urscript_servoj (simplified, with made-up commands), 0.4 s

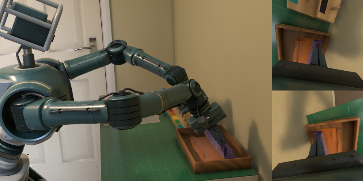R joints 98 35 -99 83 -107 66 -36, 637 -183 84, 50 0 -87, -87 2 -50, 2. L joints 107 8 -117 68 89 -59 -27, 641 31 82, 49 0 -87, 87 -1 49, 2. Torso joints 254. Base. Camera 254 -1339 582, 10 96 -25, 99 -11 -6
right: servoj([1.7077, 0.6047, -1.7350, 1.4408, -1.8611, 1.1599, -0.6294])
right: rq_move(250)
left: servoj([1.8721, 0.1339, -2.0425, 1.1876, 1.5527, -1.0307, -0.4757])
left: rq_move(250)
set_torso([0.254])
set_base([0.000, 0.000, 0.0000])

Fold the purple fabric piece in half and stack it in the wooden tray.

right: servoj([1.7041, 0.6313, -1.7606, 1.5014, -1.8438, 1.1649, -0.5989])
right: rq_move(255)
left: servoj([1.8708, 0.1539, -2.0566, 1.2666, 1.5443, -1.0317, -0.4222])
left: rq_move(255)
set_torso([0.252])
